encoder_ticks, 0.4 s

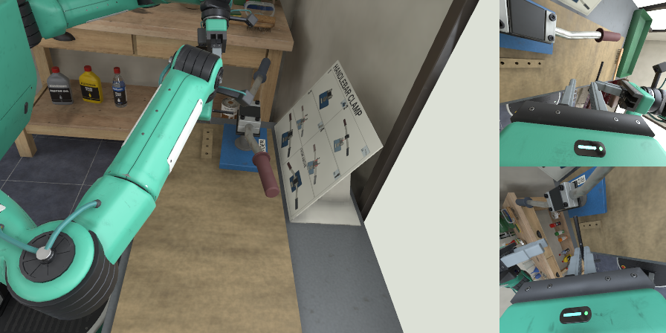R joints 88 31 -71 103 -80 69 -104, 572 22 245, 7 63 -77, -5 -77 -64, 6. L joints 97 47 -78 102 115 -69 56, 595 117 278, 10 -63 -77, -1 -78 63, 28. Torso joints 563. Base. Camera 588 -690 699, 11 75 -65, 99 -4 13
3048,2400,1234,3216,1139,2829,861,6,3152,2586,1155,3204,3355,1259,2688,28,563,0,0,2048

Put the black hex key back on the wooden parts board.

3066,2485,1172,3240,1092,2892,922,0,3214,2616,1113,3237,3327,1108,2702,28,563,0,0,2048
